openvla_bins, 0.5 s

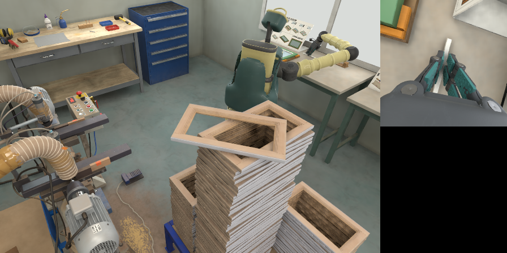R 1228 -761 2770, -24 50 83, 83 -34 44, 10. Base. Camera 1153, 0 -78 -62

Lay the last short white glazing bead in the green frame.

106 90 92 127 146 143 0 128 128 128
